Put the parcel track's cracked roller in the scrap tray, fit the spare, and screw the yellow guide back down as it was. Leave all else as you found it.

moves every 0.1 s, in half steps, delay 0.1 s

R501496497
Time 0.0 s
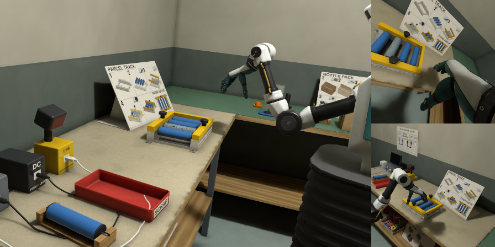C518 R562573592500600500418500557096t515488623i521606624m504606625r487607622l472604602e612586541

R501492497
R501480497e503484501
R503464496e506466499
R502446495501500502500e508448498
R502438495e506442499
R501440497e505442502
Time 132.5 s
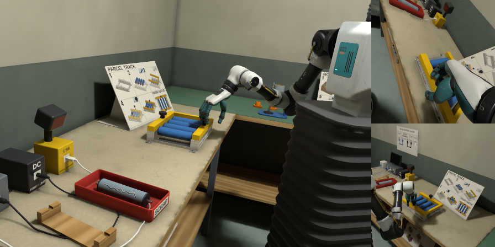C518 R538599564499600499408499461046t515517624i521577625m505579626r491590622l473580609e631579599

R458504531m498491499r498488499
R472504465502502499500i499493499m499490499
R502498418500500500500i499493499m500498500
R545492410i500497500r500501500
R567494447500498500500i500500501m500502500
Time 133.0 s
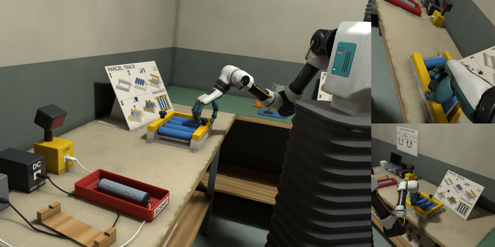C518 R532599563500600500408500461044t515517624i521576625m504575625r487577621l473580609e625580596

R545498512500498500500
R504500568500496500500i500501500
R467500592
R447502589504500498500r498492500
R454504533504502498500m498492499r498488500
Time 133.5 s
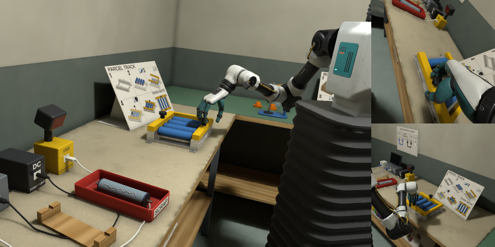C518 R534599570499600499410499457052t515517624i523583626m506585626r488580622l473580609e628569612

R472504468i498493500m498489499r499496500
R504498418500500500500i499492500m499497500r499499500
R549492413500498500500i500497500m499500500
R568494448i500500499m500501500
R543498513500498500500i500501500
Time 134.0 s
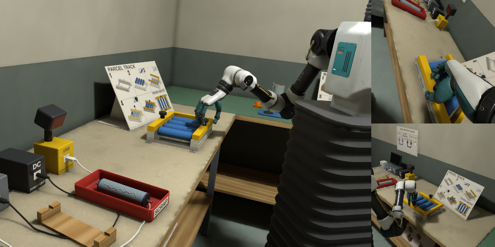C518 R537599560500600500410500457044t515517624i521575626m503576625r487577622l473580609e626581593

R502498567500498500500
R464500589500496500500m500501500
R444502586r498492499
R451504535504502498500m498494499r498488499
R471502470m499489499r499496499
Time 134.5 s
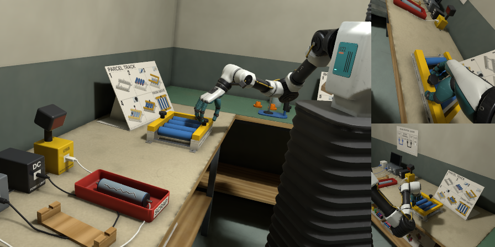C518 R533599571499600500412499453050t515517624i522584626m504581626r488578622l473580609e628567613

R507498419500500500500i499493499m500497500r499499500
R553494413
R570494452502498499500i500499500m500501500r500501500
R543496518502498499500i500501500
R496498570500496500500
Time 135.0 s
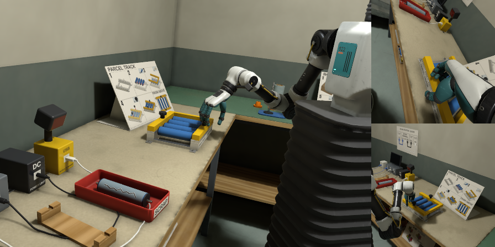C518 R540599559500600500412500453044t515517624i521576625m504576625r487577621l473580609e630582594

R458500592
R439502582502500499500r498491500
R450504524504502498500m498492499r498488500
R473504458m498490499r500496500
R517498416500500500500i499493500m500498500r500499500
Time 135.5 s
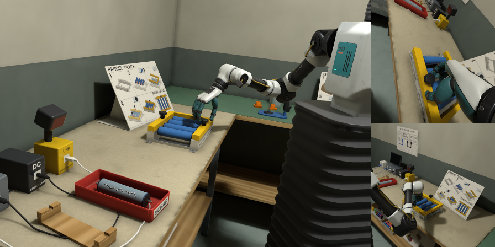C518 R531600571500600500413500450046t515517624i521579625m504577625r488577622l473580609e626567613

R565494418500498500500i500498500
R571494467m500501500r500501500
R535498531500498500500i500501500
R484498576500496500500
R448502591r499499500
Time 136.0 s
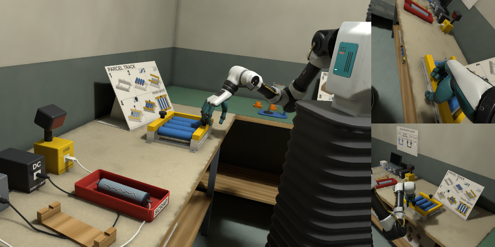C518 R541599563499600499415499448044t515517624i521576625m504576625r490582622l473580609e631576603

R434502576502500499500
R448504530504502498500m498490499r498488499
R475502486i498492500m499492499
R496496466500500500500i499493500m500498500r500499500
R505494475i500497500r501501500
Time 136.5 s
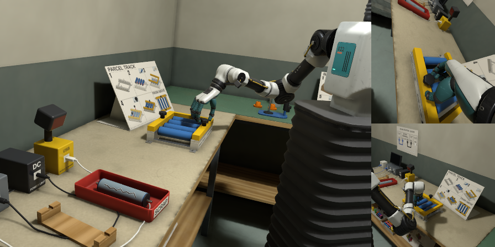C518 R530600571500600500416500446045t515517624i521577625m504576625r487576621l473580609e624569611

R507496487i501500500m500501500
R503498496i500501500
hold
hold
hold
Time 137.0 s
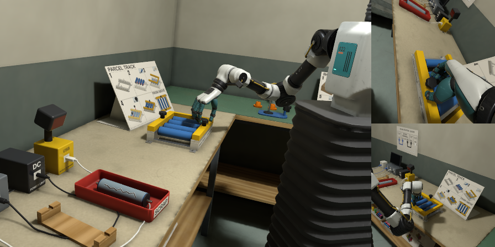C518 R531600569500600500416500446044t515517624i521576625m504576625r488577621l473580609e624571608

hold
R500496496
R499498494
hold
R498498496
hold
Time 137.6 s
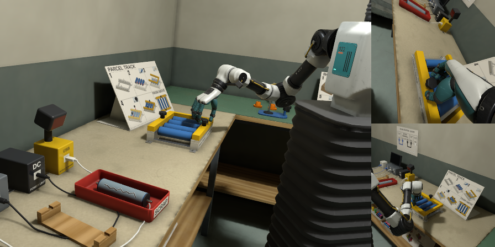C518 R531600568500600500416500446044t515517624i521576625m504577625r488577621l473580609e624572607

hold
R537498467
R567498447
R555498480500498500500
R508498541r500498500
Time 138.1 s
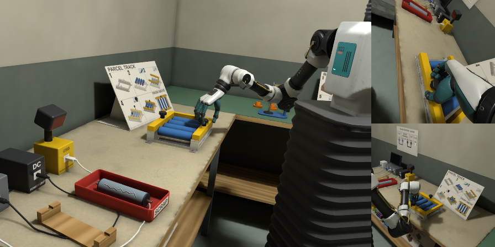C518 R538600563500600499416499446044t515517624i521576625m504577625r488581622l473580609e630575605

R462500581r500494500
R440502579
R457502521m498489499r499489499
R490502455m499493499r500498500
R538496414i499494499m500499500r500501500
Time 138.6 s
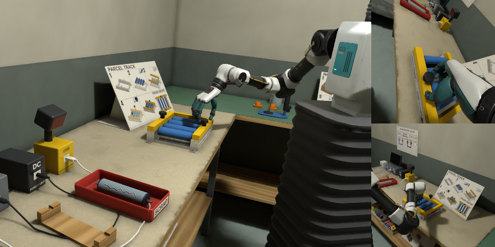C518 R531600574500600499417500445047t515517624i521581626m504578625r488576622l473580609e624564615

R566494429i500497500
R549496490i501500500
R505498552i500501500
R457500586i500501500
R437502586r499489499
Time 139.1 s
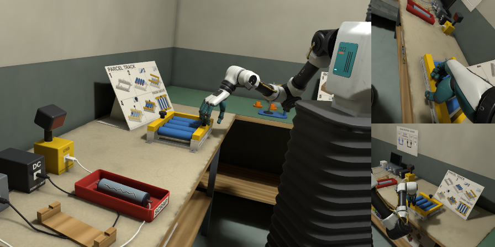C518 R539599564499600499417499445044t515517624i521576625m504576625r490587622l473580609e630570610

R445502545m497494499r499487499
R469502496t500506500i496499500m498500499l500495500
R494500463t500503500i499500500m499500500r499500500l500499500
R506494465t501516497i500496499m499495499r499500500l500498500
R509494482503498501500t502526493i500488498m500489498
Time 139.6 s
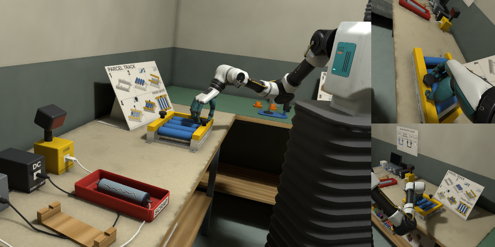C518 R530600571500600499416500445045t515520624i521579626m504581625r488574621l473577609e623570609

R505496493503494501500t500502500i500489500m500492500r500496500l500496500
R499496498500498500500t501499501i500500501m500501501r500497500l500497500
R496496497500510500500t502512497i500494499m500499500
R498498496500546500500t504528490i499488497m500495498
R500498496500580500500t504532487i499485496m501493497
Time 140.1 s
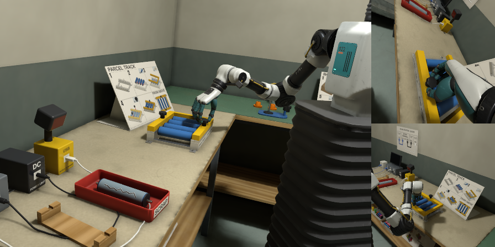C518 R531600569500600500416500445032t515527624i521573625m504574625r487572621l473574609e624572607

R499496494498576501500t505533487i499483496m500492498r500499500l500498500
R497496495500544500500m500491498r500496500l500496500
Rt512531487i498482495m500489497l500496500
Rt515530488i498484495l500497500
Rt516528490i498486497m500490498
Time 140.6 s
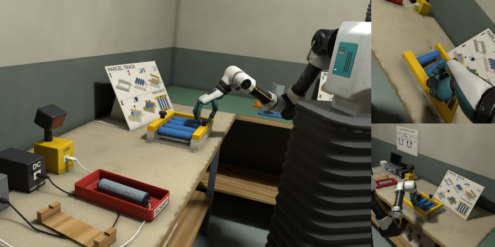C518 R532600568500600499401500484026t506530622i522571625m504572625r487569621l473571609e627582591

Rt511518495i498491498m500494499
Rt502505499i499498500m500499500l500501500
R496498500t499499500i500501500m500502500r500502500l500503500
Rt499497500i500504500m500504500r500505500l500505500
Rt501492500i500507500m500507500r500508500l500508500
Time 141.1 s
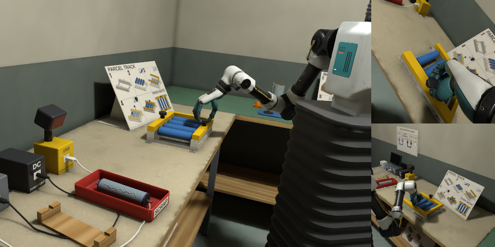C518 R531600568500600499401500484028t506528623i523571625m504572625r487568621l473571609e626582591

Rt505488500i499509500r500507500l500507500
Rt507489501i499503500m500501500r500505500
Rt506494501
R501496497500498500500t504491501i499505500m500506500r500509500l500509500
R501490497500490500500t502482500i499517500m500518500r500517500l500518497
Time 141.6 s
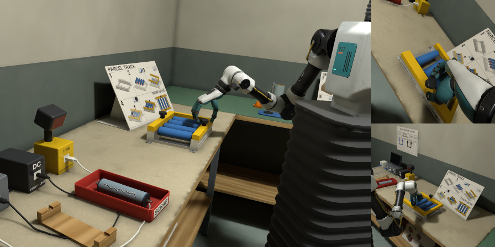C518 R531600569500600500401500485047t513515624i522578625m504577625r487578621l473579609e626582591

R501484497501482502500r500517500
R501478497501472502500t501489500r500512500l500509497
R501474497500466500500
R501472497500464500500
R501472497500466500500
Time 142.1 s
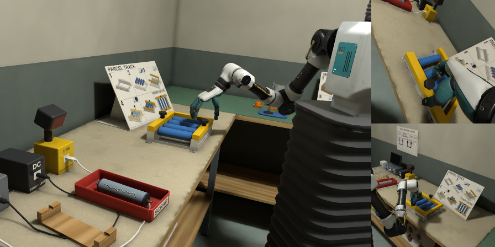C518 R531597569500600500405500469082t515498624i521595625m504595625r487596622l472597606e625577600

R503472496500464500500
R504472495500460500500
R507472496500458500500
R509472495500458500500
R511474494499458498500
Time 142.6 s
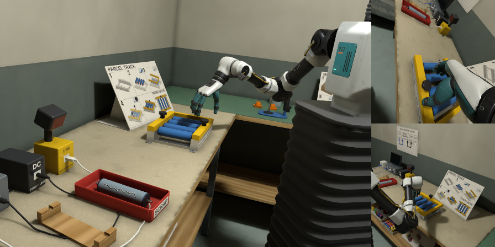C518 R532590568500600501422500438082t515498624i521595625m504595625r487597622l472597606e620562616

R514476493499458498500
R519478492499460498500
R520478491498460501500
R520480491498460501500
R519482492500464500500
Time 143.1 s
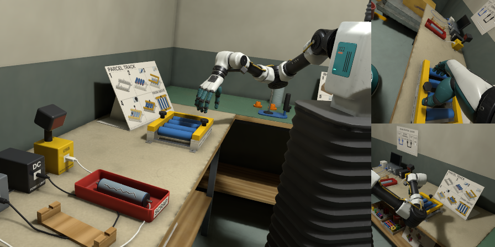C518 R536586567500600500444500417082t515498624i521595625m504595625r487597622l472597606e617553623

R514486493500472500500
R509490495500482500500
R504492495500490500500
hold
hold
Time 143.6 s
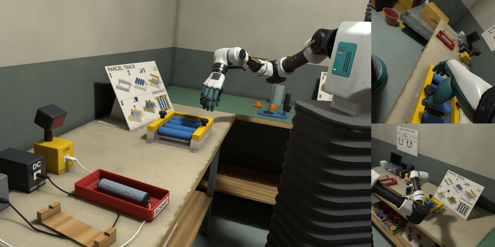C518 R539583566499600500463500407082t515498624i521595625m504595625r487597622l472597606e615549625

hold
hold
hold
hold
hold
